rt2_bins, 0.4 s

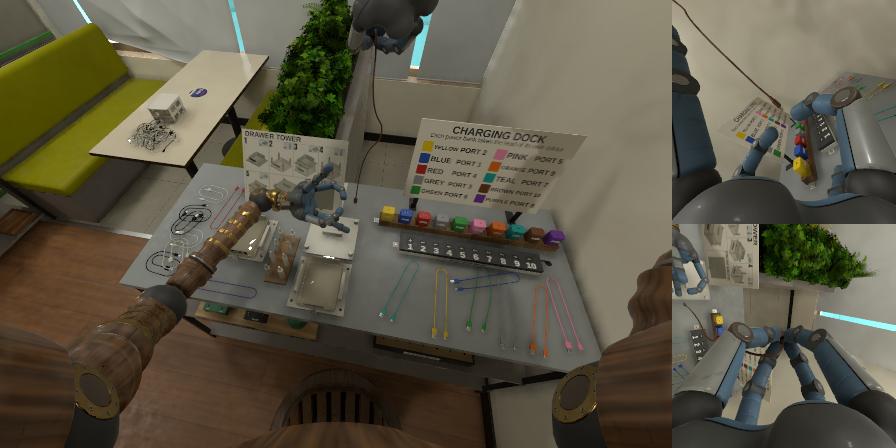R 682 -73 692, 72 5 -70, 49 -74 46, 12, tips 0 -19 179, 13 0 180, 1 12 180, -15 -1 180. L 628 -26 270, -22 -96 19, -98 21 -4, 32, tips 0 26 163, 146 0 158, 0 -26 163, -146 0 158. Base. Head 0 54. Camera 111 1 884, 58 0 -81, 0 -100 0

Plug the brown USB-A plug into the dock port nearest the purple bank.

0 128 127 128 128 128 128 255 128 128 128 128 128 128 128 128 128 128 128 128 123 101 134 129 127 127 232 128 122 128 128 128 128 128 133 128 128 128 128 128 128 128 128 128
